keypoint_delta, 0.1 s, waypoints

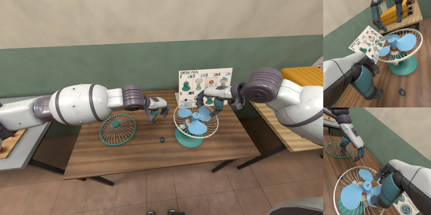R 226 456 368, -1 100 1, -56 -1 83, 52, tips 21 22 153, 34 94 155, 9 94 154. L -14 540 375, 0 100 -1, -69 -1 -73, 48, tips 21 -24 153, 33 -92 155, 9 -92 155. Camera 759, 0 77 64, 100 0 0

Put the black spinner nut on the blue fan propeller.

R532482491503499495498499503t500499500i500500500m500501500 L505526489510501497489499513t500501500i500500500m500501500
